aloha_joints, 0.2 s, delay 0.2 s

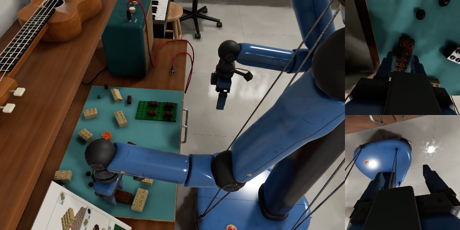R joints 0 -41 138 0 -97 0, 191 -216 741, 0 0 -100, 0 -100 0, 94. L joints 1 15 89 0 -104 -12, 525 220 732, 0 0 -100, -19 -98 0, 45. Torso joints 594. Base. Camera 331 558 1510, 4 -65 -76, -100 -8 1
[0.010, 0.257, 1.550, 0.001, -1.807, -0.202, 0.48, 0.002, -0.711, 2.412, 0.000, -1.701, -0.002, 1.00, 0.594, 0.000, 0.000, 0.000]

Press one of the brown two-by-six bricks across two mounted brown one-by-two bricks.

[0.009, 0.253, 1.543, 0.001, -1.795, -0.201, 0.48, 0.002, -0.711, 2.412, 0.000, -1.701, -0.002, 1.00, 0.594, 0.000, 0.000, 0.000]
